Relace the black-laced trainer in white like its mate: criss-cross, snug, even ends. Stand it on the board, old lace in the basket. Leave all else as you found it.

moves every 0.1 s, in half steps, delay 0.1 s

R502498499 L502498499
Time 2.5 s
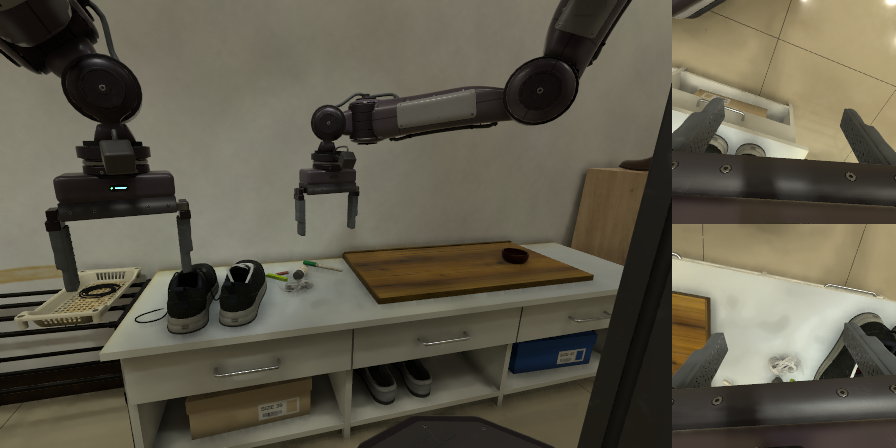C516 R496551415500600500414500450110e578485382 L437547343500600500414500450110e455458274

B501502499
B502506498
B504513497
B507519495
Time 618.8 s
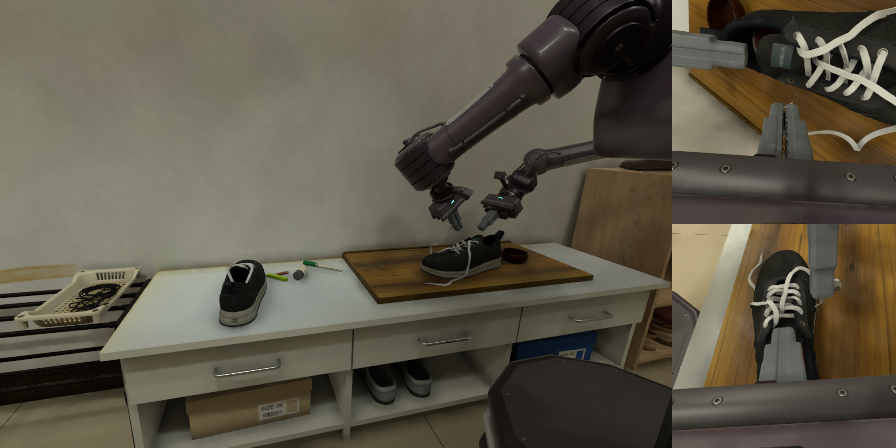C516 R614569494431564467457500590000e717496471 L601570498552581527429559461002e543513409

hold
L503504497
L505508496
L507510496
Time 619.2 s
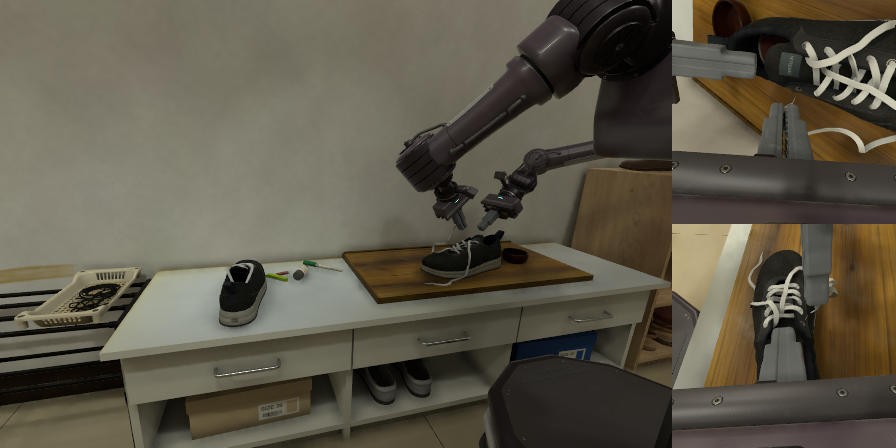C516 R614569494431564467457500590000e717496471 L603570498552581527429559461002e544514409

L507510494
hold
hold
L500498500
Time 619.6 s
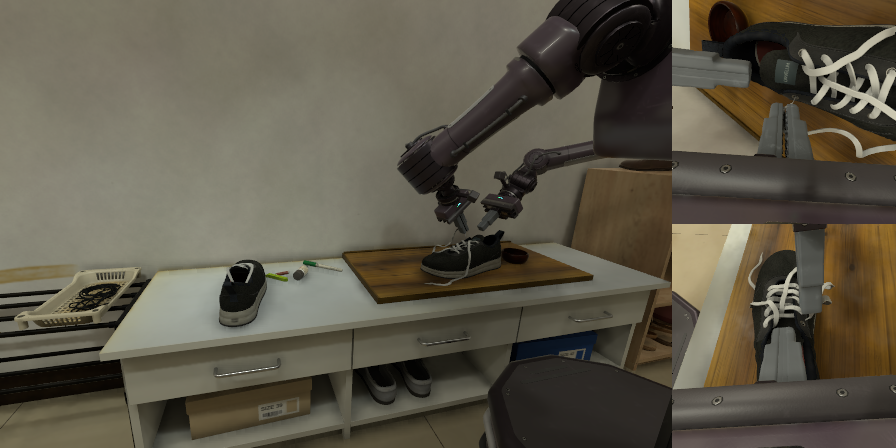C516 R614569494431564467457500590000e717496471 L604572497552581527429559461002e544514408

hold
hold
hold
hold
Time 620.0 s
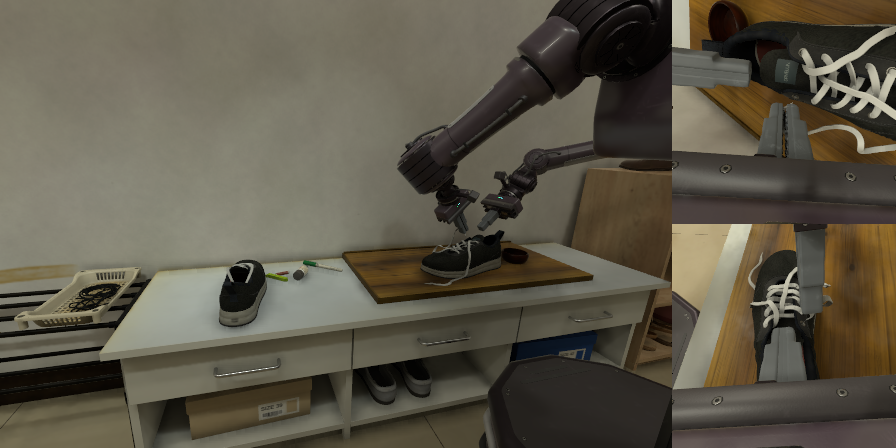C516 R614569494431564467457500590000e717496471 L604572497552581527429559461002e544514408

hold
hold
hold
R490516493509502483500
R478532488518502468500
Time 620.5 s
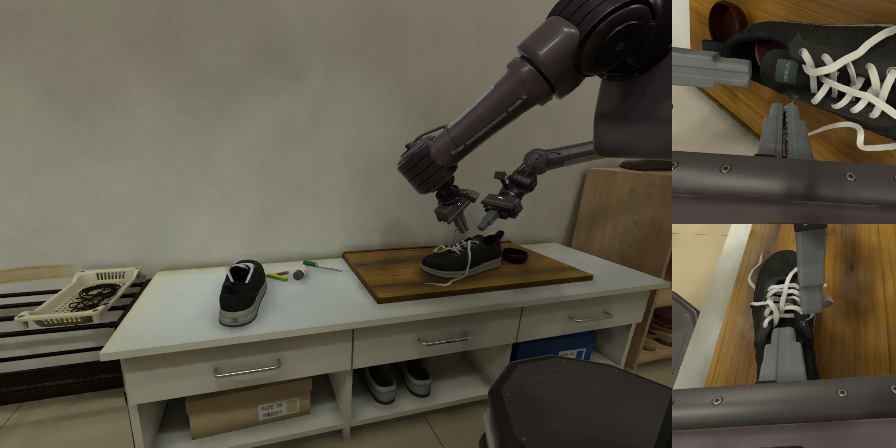C516 R614571494434569469457500590000e716496472 L604572497552581527429559461002e544514408

R482534489513500473500
R497536497506500486500 L499500498498500499500
R509538502 L500502500490500493500
R511536501501500498500 L501504502481502487500
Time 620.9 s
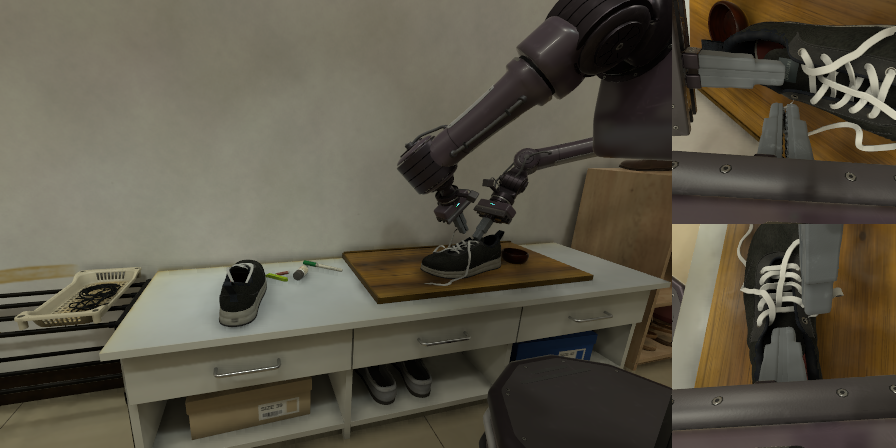C516 R612579493444579474457500590000e709496473 L603572497554580524430559459002e545514410

R507520502 L501504502479502485500
L501502502479502485500
L500500500481502485500e515478544
L500500500482500489500e510472541
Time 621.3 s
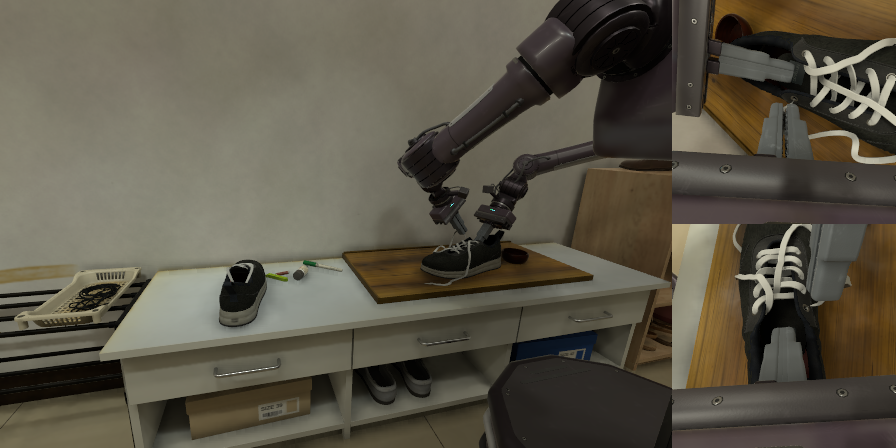C516 R613582493444579474457500590000e709497473 L603573498564576511437560451002e549511418

L501504498482496497500e507474531
L503504495484490501500e502480520
L503504495485486498500
L501502496484482494500e497492503
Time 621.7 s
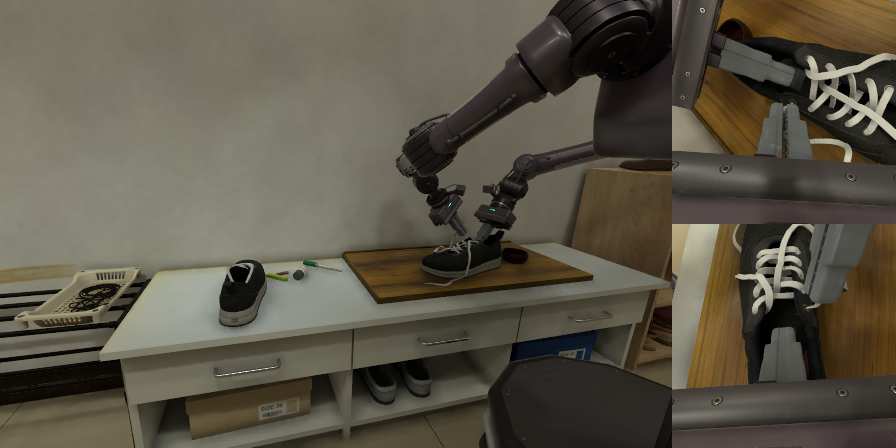C516 R613582493444579474457500590000e709497473 L603574498565576505442554439002e549507423

L500504494483478491500e489492499
L499502496485478490500
L500502494483482491500
L502504493479486494500e511492518
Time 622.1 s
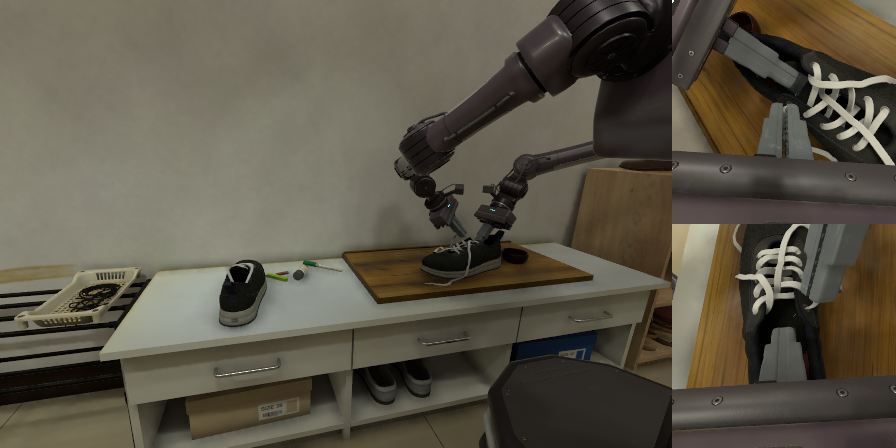C516 R613582493445579474457500590000e709497473 L603575497570572506456549424002e547507422

L504506493480494497500
L505504494484498501500
L505502494490500501500
hold
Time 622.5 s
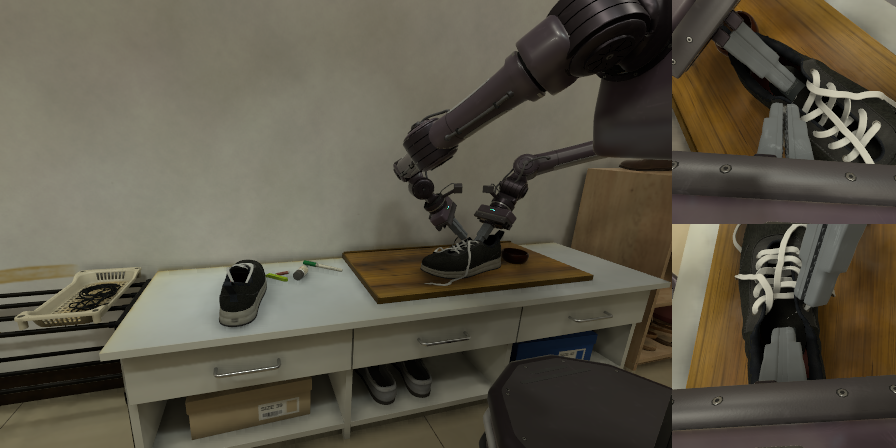C516 R613582493444579474457500590000e709497473 L604577496570571499459539417002e551505426

hold
hold
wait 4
L503498497493504498500e515478529
L503498497486508496500
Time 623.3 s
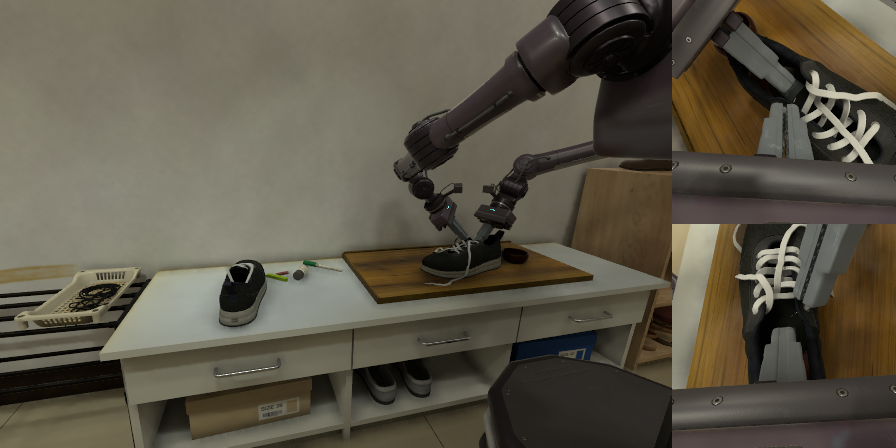C516 R613582493445579474457500590000e709497473 L604577495571571497458538417002e551503428

R499492498501500502500 L502498499484510496500e561454565
R497486497499500502500 L501498498485508498500
R497482497499500502500 L498496501
R497482497
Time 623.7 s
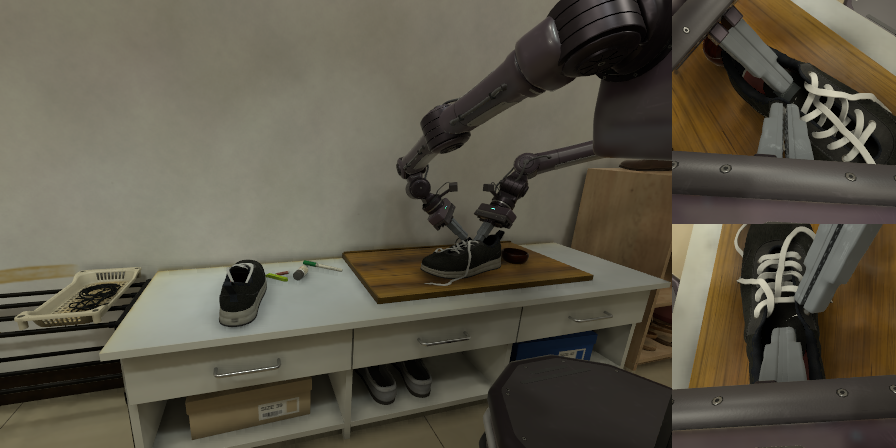C516 R612579493443578473457500590000e710496473 L604577496572568486455531416002e564495440

R497482497501500502500 L498496494
R495482497499500502500
R497484497499500502500
R497486497
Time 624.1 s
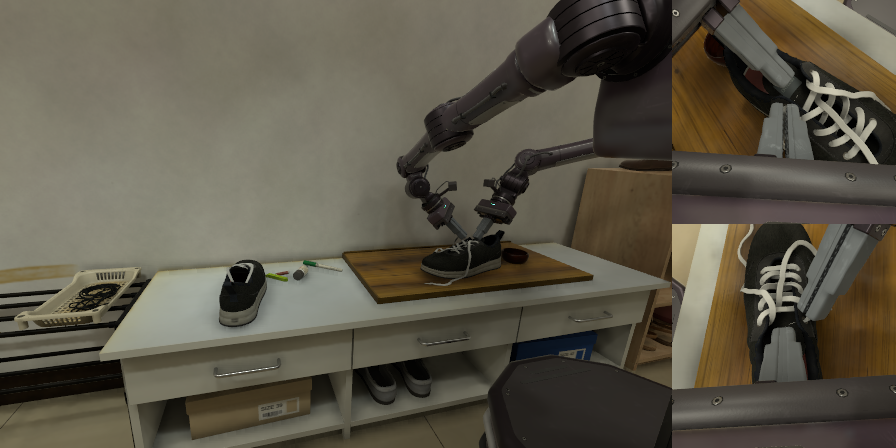C516 R611576492442577473457500590000e711496473 L604577496572568486455531416002e564495440

R499490498
hold
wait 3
L502498493
L504498491
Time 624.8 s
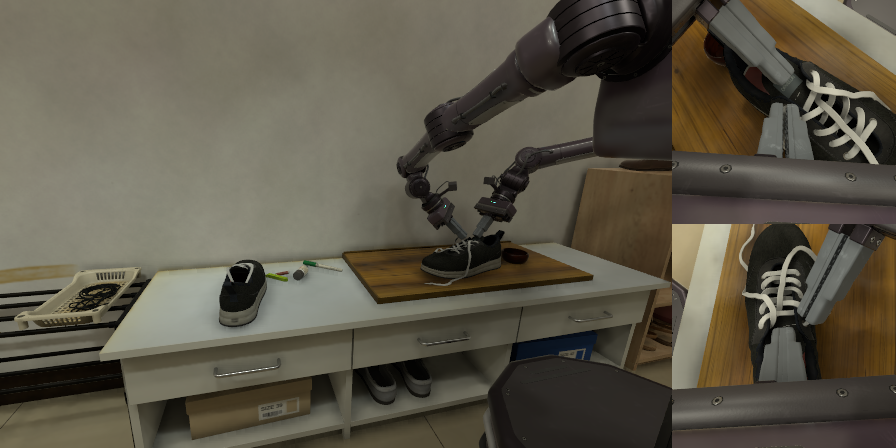C516 R611575492442577473457500590000e711495473 L604577496572569486455531416002e563495440

L504496491
hold
hold
hold
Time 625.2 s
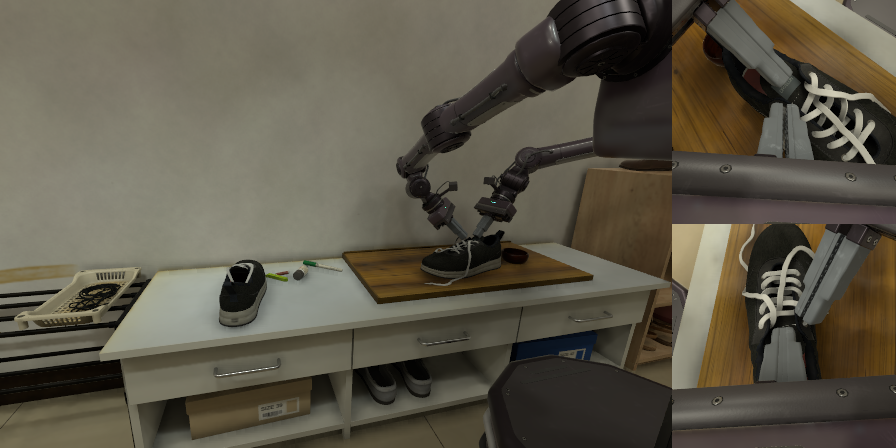C516 R611575492442577473457500590000e711495473 L604577496571569486455531416002e562496439

R506486500496500509500 L503498495500500500509
R512476505491500519500
R516472506490500522500
R514474504491500519500
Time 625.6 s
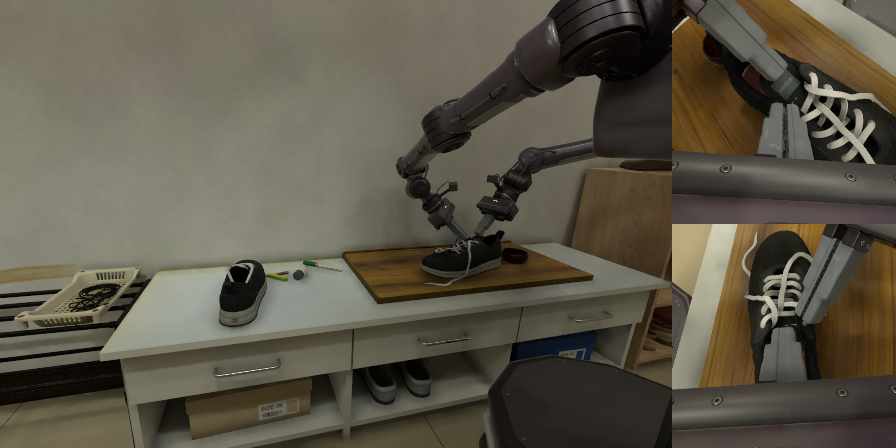C516 R613572493435570470457500590000e716496472 L604577496572568486455531416005e562496439

R509484502495500512500 L500496494
L498496494
R499498498 L492488494
L488482495502502501500e483486499
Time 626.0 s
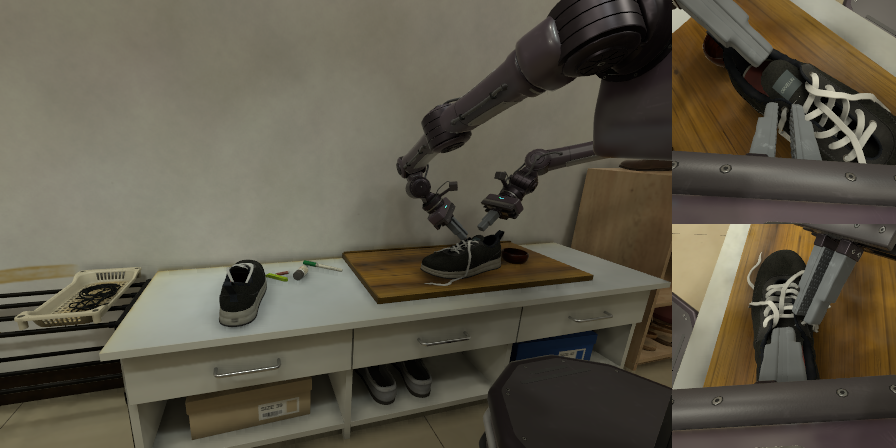C516 R614569494430564468457499590000e718496471 L604576496572568486455531416011e561495439

L492484494511508509500e455490480
L499490490522514519500e436496467
L505496488528518523500
L511496488530518525500
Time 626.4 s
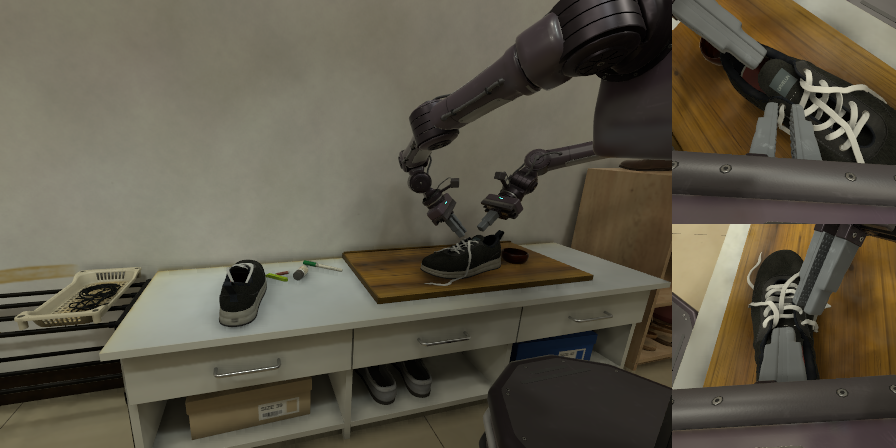C516 R614569494431564468457499590000e717496471 L602574495564576489445535424011e549494432

L514498490530518525500
L512498490528518525500
L510498491528518525500
L510496493530520525500
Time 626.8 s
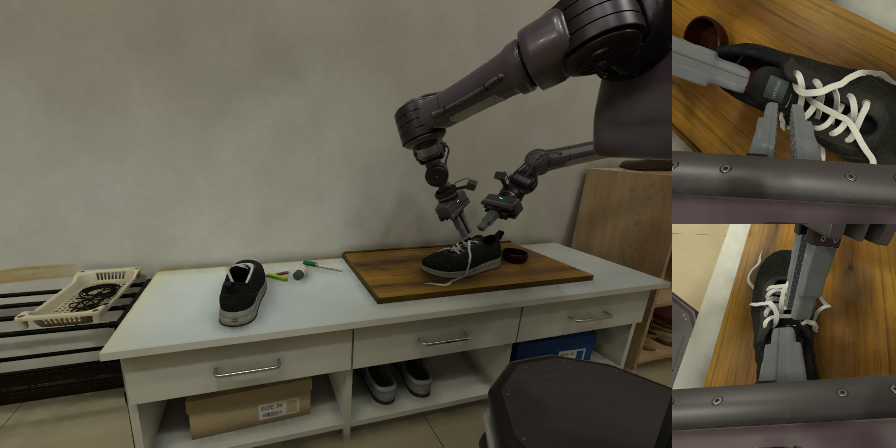C516 R614569494431564468457499590000e717496471 L605574493547588500429538441011e543494427

L510496493530520525500
L510496493528516523500
L507498494517510516500
L503498497
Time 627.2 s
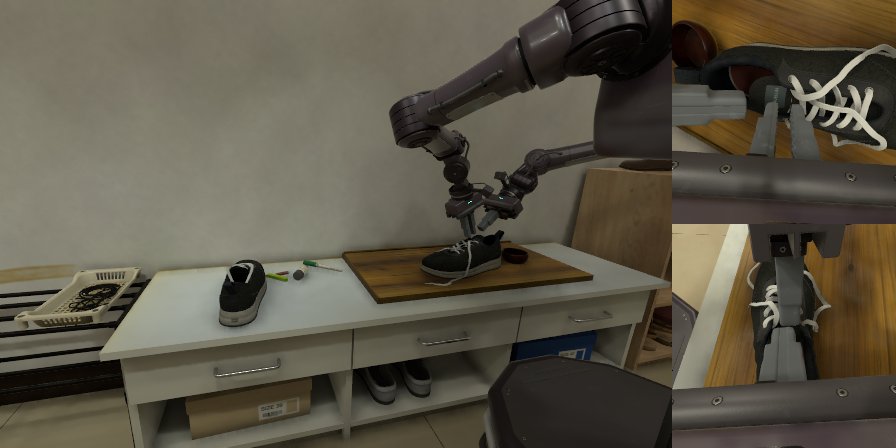C516 R614569494431564468457499590000e717496471 L607573492532594514416535459011e540493425

hold
hold
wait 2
L500500500
L499500502
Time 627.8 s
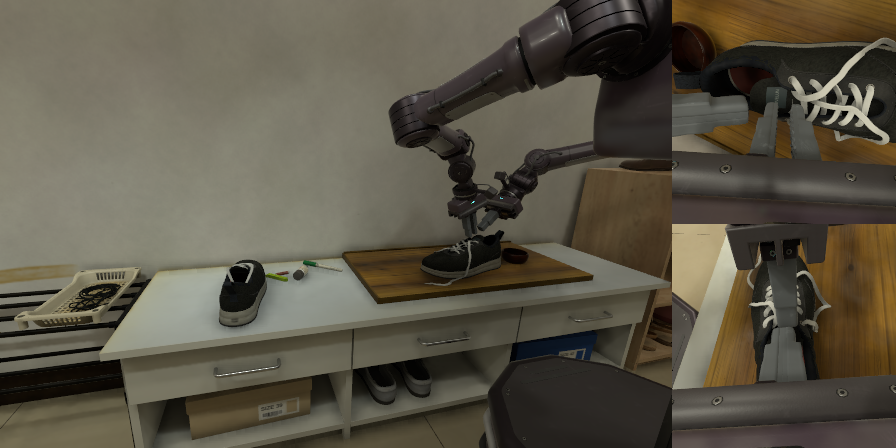C516 R614569494431564468457499590000e717496471 L607573492530594515415534460011e540493425

hold
hold
R509492502 L509510495493502496500
R516488506 L517522493488504493500
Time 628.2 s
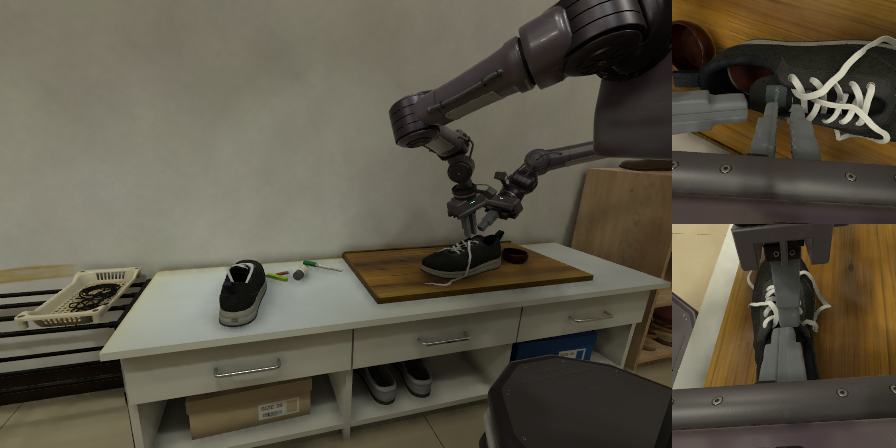C516 R614569494431564468457499590000e718496471 L607574492531594514415534460011e541493426

R512490505 L515524495
R504496501 L511518501498502499500e514502513
L509508502
L507498502
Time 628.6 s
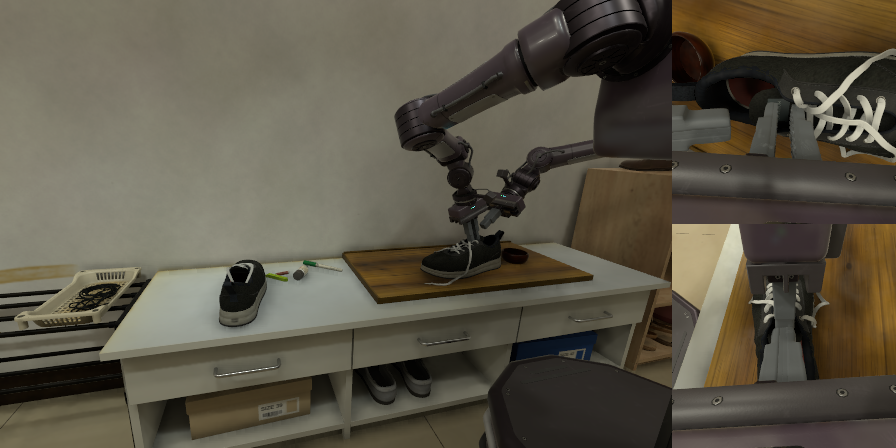C516 R616568495431564468457499590000e719495471 L610579492534594508415534460011e544494429

L509496502
L507494502
L500488500
L493484496
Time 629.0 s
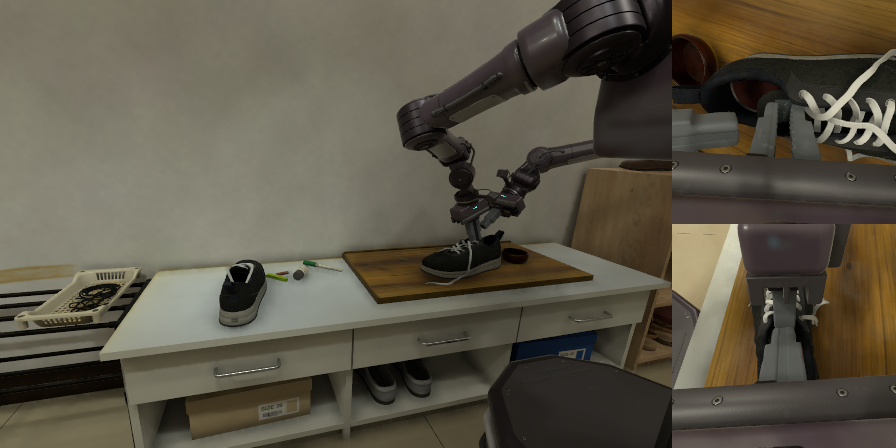C516 R616568495431564468457499590000e719495471 L612578493534594508415534460011e545494429

L485486492
L482492489
L487496491
hold
